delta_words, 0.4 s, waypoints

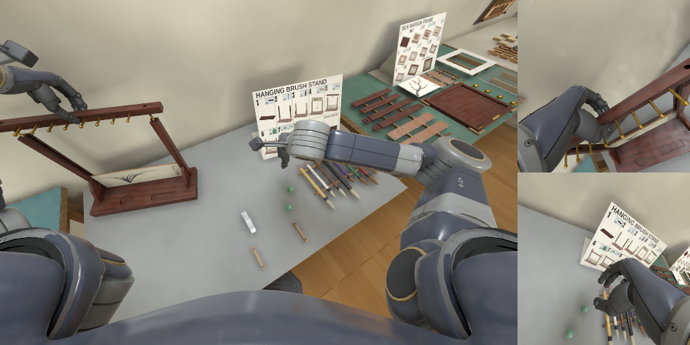R 80 454 339, 0 100 -1, 0 1 100, 28, tips 15 25 125, 24 68 126, 6 68 126, -10 40 66, -22 39 60. L -473 298 369, 1 100 0, 20 0 -98, 19, tips 15 -29 124, 24 -63 125, 6 -64 125, -10 -43 56, -22 -42 51. Base. Head 0 57. Camera 674, 0 84 54, 100 0 0

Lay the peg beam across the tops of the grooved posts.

R right 1 tipaway 0t500500500i500500500m500500500r500500500l500500500 L down 8 close 14t502486496i499507498m499506497r500501500l501501501 B500500500 E500499
